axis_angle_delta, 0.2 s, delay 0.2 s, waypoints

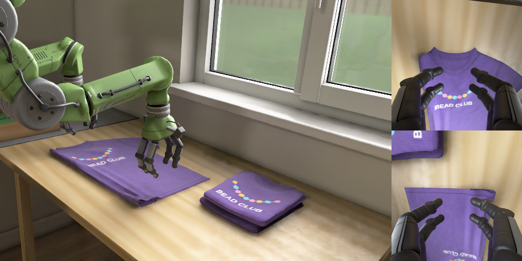R 404 -205 85, 10 0 -99, -99 0 -10, 52, tips 18 -34 146, 18 34 146, -18 34 147, -18 -34 146. L 404 206 84, 10 0 -99, 99 0 10, 52, tips 18 34 147, 18 -34 147, -18 -34 147, -18 34 147. Base. Camera -237 -892 513, 71 63 -32, 68 -73 7

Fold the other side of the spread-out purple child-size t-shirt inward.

right position: 3.0 -0.2 -0.3; rotation: 0.10 -0.99 -0.04 1.1; gripper: 5.2; thumb: 0.0 0.0 0.0; index: 0.0 0.0 0.0; middle: 0.0 -0.1 0.0; ring: 0.0 0.0 0.0
left position: 2.8 -0.2 -0.3; rotation: 0.13 -0.99 0.05 0.9; gripper: 5.2; thumb: 0.0 0.0 0.0; index: 0.0 0.0 0.0; middle: 0.0 0.0 0.0; ring: 0.0 0.0 0.0
base: 0.0 0.0 0.0
